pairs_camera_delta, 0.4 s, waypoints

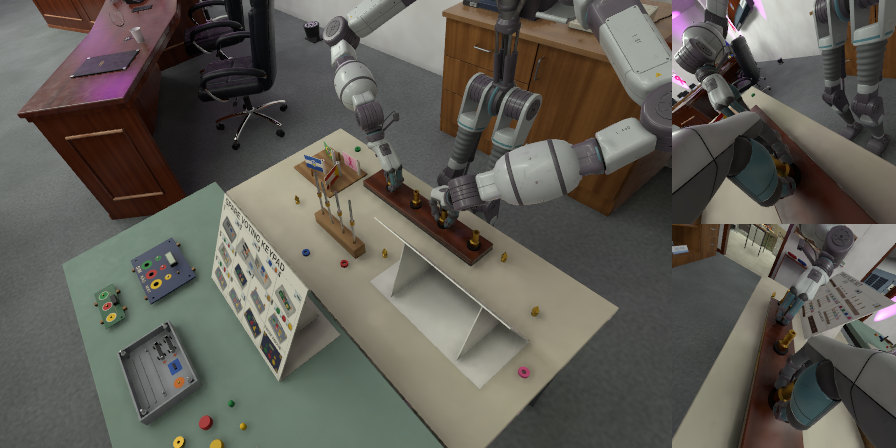R 203 -151 1413, 14 66 74, 32 68 -66, 17, tips 21 38 153, 34 75 154, 9 76 154. L 350 -17 1262, 12 67 73, 34 66 -67, 17, tips 22 -38 153, 33 -76 154, 9 -75 154. Base. Camera 1017, -14 -67 -73

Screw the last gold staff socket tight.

R: position x=+1 y=+0 z=-1 rotation rx=+5.0 ry=+24.3 rz=+27.6 grip=-15 thumb thumb_x=+3 thumb_y=+13 thumb_z=-3 index index_x=-1 index_y=-5 index_z=-2 middle middle_x=+0 middle_y=-4 middle_z=-2 | L: position x=+0 y=-3 z=+1 rotation rx=+4.7 ry=+25.3 rz=+26.8 grip=-15 thumb thumb_x=+1 thumb_y=-12 thumb_z=-3 index index_x=-1 index_y=+4 index_z=-1 middle middle_x=+0 middle_y=+4 middle_z=-1 | base forward=+0 left=+0 turn_left=+0.0
